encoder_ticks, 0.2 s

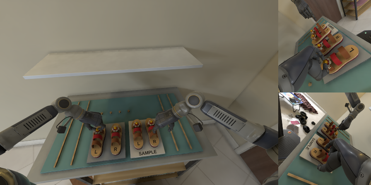R joints 51 71 -90 99 101 -71 -56, 400 -100 139, 0 0 -100, -17 99 0, 43, tips 15 7 125, 15 87 125, 7 43 74, -10 40 66, -22 39 59. L joints 74 73 -100 91 108 -66 -73, 415 258 87, 0 0 -100, -12 99 0, 2, tips 18 -34 106, 18 -60 107, 7 -43 68, -9 -40 60, -21 -40 54. Torso joints 602. Base. Camera 116 5 669, 73 4 -68, 5 -100 0
2629,2859,1023,3177,3202,1245,1406,43,15,7,125,15,87,125,7,43,74,-10,40,66,-22,39,59,2887,2880,911,3085,3278,1292,1216,2,18,-34,106,18,-60,107,7,-43,68,-9,-40,60,-21,-40,54,602,0,0,2048

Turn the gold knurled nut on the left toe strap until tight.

2630,2858,1021,3178,3201,1245,1405,43,15,7,125,15,86,125,7,43,74,-10,40,66,-21,39,59,2764,2894,933,2969,3331,1112,949,0,19,-40,104,19,-54,105,7,-43,65,-9,-41,57,-21,-41,52,602,0,0,2048
